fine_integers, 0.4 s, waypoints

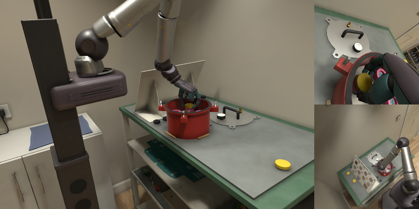R 465 -33 112, 0 0 -100, 71 -70 0, 37, tips 15 19 124, 24 71 125, 6 71 125, -10 42 56, -22 42 51. Base. Camera -138 -818 471, 45 83 -33, 86 -50 -8
46547,-3253,11198,28952,12121,-37,3711,1482,1905,12448,2361,7129,12523,579,7102,12533,-1038,4192,5622,-2198,4175,5095,0,0,0

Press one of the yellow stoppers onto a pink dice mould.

46525,-3295,10303,28956,12116,-27,2019,1985,6519,10546,2166,4827,11836,579,4898,11634,-1038,4292,5722,-2098,4175,5195,-11,-19,0
